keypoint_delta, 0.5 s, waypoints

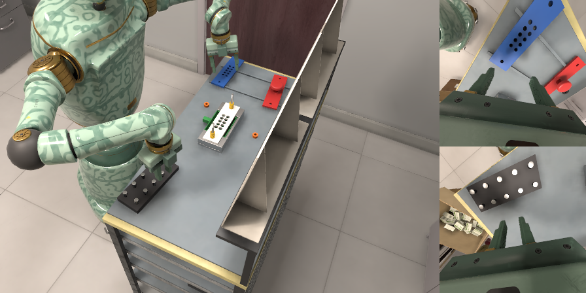R -120 855 603, 0 100 0, 66 0 75, 27. L 61 890 1115, 17 98 -8, 99 -17 2, 75. Base. Camera 984, 3 77 63, 100 -4 0

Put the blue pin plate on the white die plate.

R500500500 L535539557448521474466488565 B500500500
